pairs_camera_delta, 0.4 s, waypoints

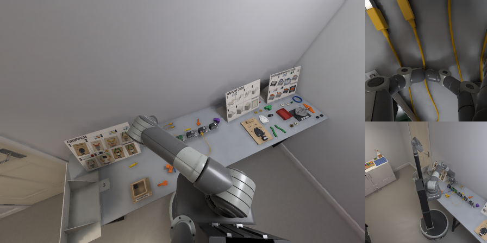R -227 153 1144, 0 53 85, 3 -85 53, 0, tips 0 -13 158, 30 111 168, 0 6 160, -30 110 168. Base. Camera 1042, 0 -56 -83

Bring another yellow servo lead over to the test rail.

position x=-1 y=-29 z=-49 rotation rx=-1.2 ry=+0.0 rz=-0.1 grip=+1 thumb thumb_x=+0 thumb_y=+10 thumb_z=-6 index index_x=+0 index_y=-10 index_z=+6 middle middle_x=+0 middle_y=-15 middle_z=-10 ring ring_x=+0 ring_y=-11 ring_z=+7 | base forward=+0 left=+0 turn_left=+0.0
